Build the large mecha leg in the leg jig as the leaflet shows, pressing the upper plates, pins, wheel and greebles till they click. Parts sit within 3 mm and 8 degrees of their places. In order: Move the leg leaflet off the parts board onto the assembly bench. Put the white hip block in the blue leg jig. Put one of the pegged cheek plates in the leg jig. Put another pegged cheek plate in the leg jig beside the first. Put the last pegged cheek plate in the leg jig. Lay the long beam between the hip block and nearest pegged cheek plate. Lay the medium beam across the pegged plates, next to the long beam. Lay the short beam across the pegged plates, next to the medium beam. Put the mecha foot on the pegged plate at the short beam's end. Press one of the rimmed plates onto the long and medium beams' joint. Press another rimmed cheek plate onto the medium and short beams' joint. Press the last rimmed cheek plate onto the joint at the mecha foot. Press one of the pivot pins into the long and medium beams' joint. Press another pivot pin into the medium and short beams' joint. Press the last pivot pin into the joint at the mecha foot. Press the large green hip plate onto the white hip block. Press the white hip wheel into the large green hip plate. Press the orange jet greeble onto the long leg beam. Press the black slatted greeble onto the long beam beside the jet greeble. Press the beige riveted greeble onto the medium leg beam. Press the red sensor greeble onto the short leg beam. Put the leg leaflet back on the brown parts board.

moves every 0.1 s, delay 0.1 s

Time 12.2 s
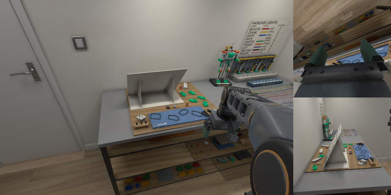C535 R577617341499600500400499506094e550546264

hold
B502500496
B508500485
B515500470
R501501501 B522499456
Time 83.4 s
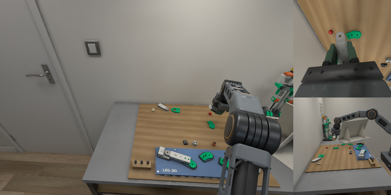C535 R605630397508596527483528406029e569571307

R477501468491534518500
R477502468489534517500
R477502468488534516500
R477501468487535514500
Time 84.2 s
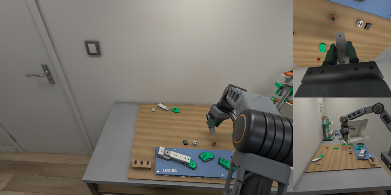C535 R586631370480598501409482463029e565559295

R478500468480533508500
R477501468479533507500
R477500468478532506500
R477500468477531505500
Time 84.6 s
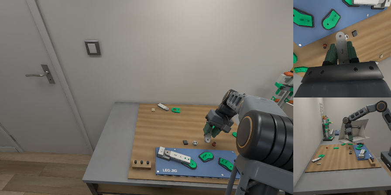C535 R575631354464592486409468526029e563556289

R477500468476531504500
R478500469475529503500
R479501470474527502500
R482509475477523501500
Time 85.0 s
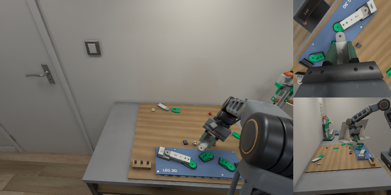C535 R566631340450583473433483572029e560553284

R486517480482517500500
R492522489490510500500
R498521497
R500515500
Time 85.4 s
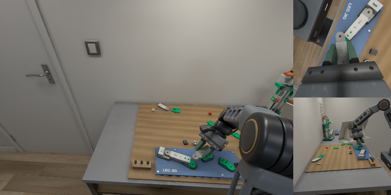C535 R561638333444576467450501587029e561553284

R500508500
R500503500
hold
hold
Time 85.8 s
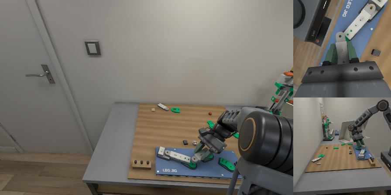C535 R561641333444576467450500587029e561554286

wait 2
R500503500
R500506500500500499500
R500508500
R500508500
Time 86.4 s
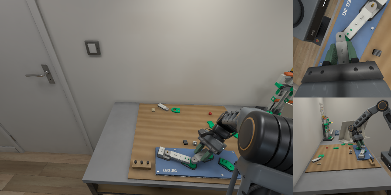C535 R561643333445577467450501587029e562554287

R500510500
R500512500
R500509500
R500505500
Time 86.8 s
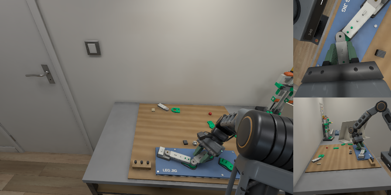C535 R561648333444576467450501587029e563556289

R500502500
hold
hold
R500501500500500500513
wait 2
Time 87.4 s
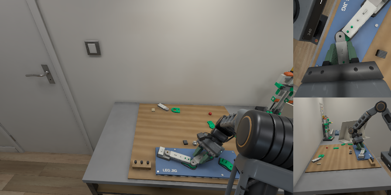C535 R561648333444576467450501587029e563556290

hold
hold
hold
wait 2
R500490500
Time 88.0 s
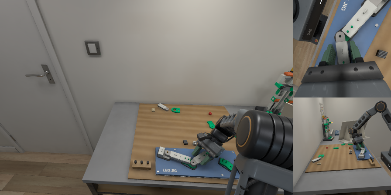C535 R561649333444576467450501587042e563556290

R499481503500501499508
R496476517501506497500
R491477533501512496500
R487486546501516495500
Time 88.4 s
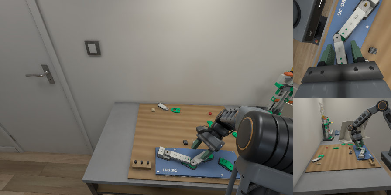C535 R559640338445578471456501590050e561555287

R485496553501519494500
R484501557501521495500
R484502557502521496500
R485502556503521497500
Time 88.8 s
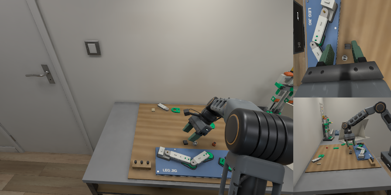C535 R552638361445583488483503598050e559558294

R484501557503522498500
R485501557503522500500
R485502557503522501500
R485502557503521501500
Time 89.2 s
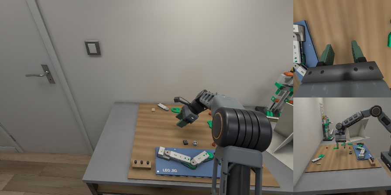C535 R545639386447584508515501599050e558564304

R484501557503521502500
R485501557503521504500
R485501556503521504500
R485501556504521505500
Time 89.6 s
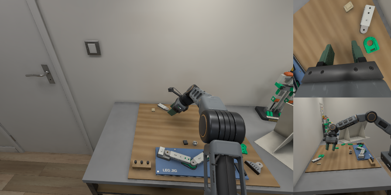C535 R538639411449582526545499590050e555575315

R486501554504520506500
R488505547503517506500
R490510538503514505500
R494515524503509504500
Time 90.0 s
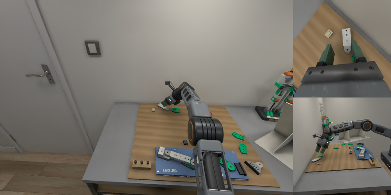C535 R532640432452577542567501574050e552592326

R498518512502504502500
R500514505
R500508502
R500503500
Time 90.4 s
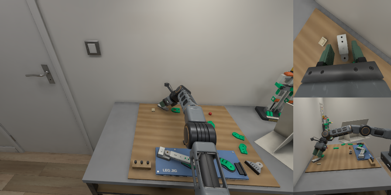C535 R531646437453575547571501570050e551602329

hold
hold
R501500500
hold
hold
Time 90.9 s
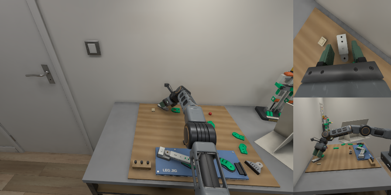C535 R531647437453575547571501570050e551602329

hold
R498505502
R496509503
R497512502
R499511501
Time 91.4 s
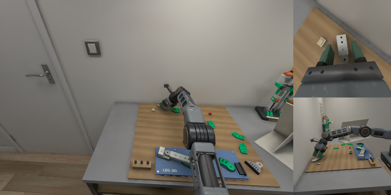C535 R530649438453575547571501570050e551605330

R500511501
R500509500
R500504500
R500501500500500501500
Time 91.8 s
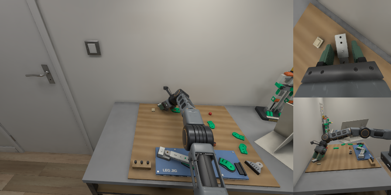C535 R530654438453575547571501570050e551607330

hold
R500500500500500500460
R500500500500500500460
R500500500500500500460
hold
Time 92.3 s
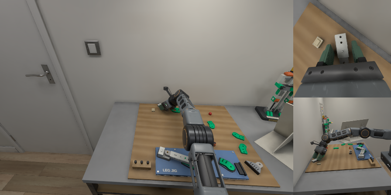C535 R530654438452574547571501570050e551607331

hold
R500500500500500500460
R500500500500500500466
hold
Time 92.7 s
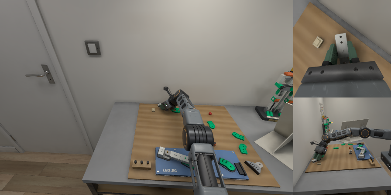C535 R530654438452574547571501570030e551607331

hold
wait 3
R500490499
R500478498
R500460497
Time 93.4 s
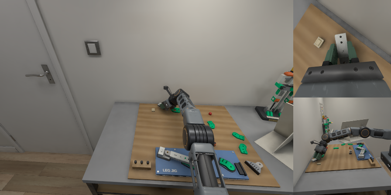C535 R530651438452574547571501570029e551606330

R502451494500498498500
R508456483502491490500
R514470473503482482500
R517485467503476477500
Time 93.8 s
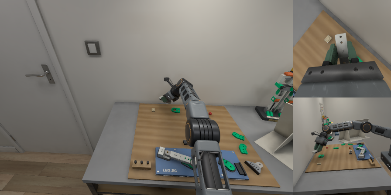C535 R532633432456578544564493577029e551595327

R519498464503473475500
R520502463502470475500
R520502462500468476500
R520503462498468477500
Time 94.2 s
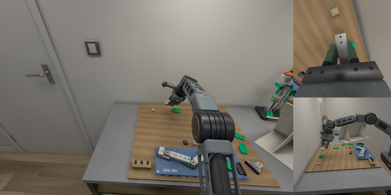C535 R541631417470590533520472594029e551578318

R520502463498468478500
R520502463496466479500
R520502463494466480500
R521502463493466482500
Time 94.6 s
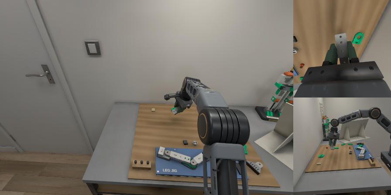C535 R550632401487597519464477590029e551568309

R521501462491465483500
R521501462489465484500
R520501463488465485500
R520501463486465487500
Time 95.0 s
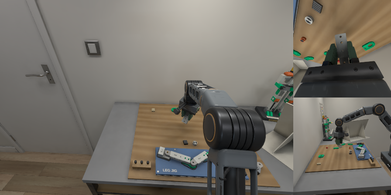C535 R559632384506600505420502560029e551562301

R520501463485466488500
R521501463483466490500
R521500462481466491500
R521500463480466492500
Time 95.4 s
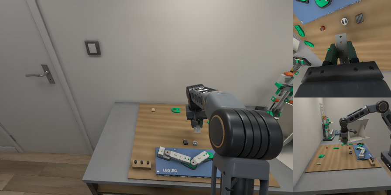C535 R567632370521597492404522517029e550557294

R520500463479467493500
R520500463477468495500
R520499462475469496500
R520499463475470497500
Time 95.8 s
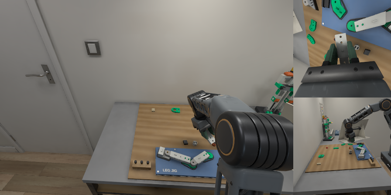C535 R577632352540588477415527455029e550553288

R519501465474472498500
R517507469476476499500
R514513475480481500500
R508519485488489500500
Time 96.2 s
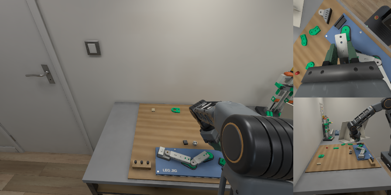C535 R586634337554577466441506420029e550551283

R502521495
R500516500
R500508500500500500500
R500503500
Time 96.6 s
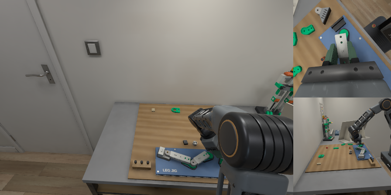C535 R587641335557574464446500416029e551553286

hold
hold
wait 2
R499503500
R499506500
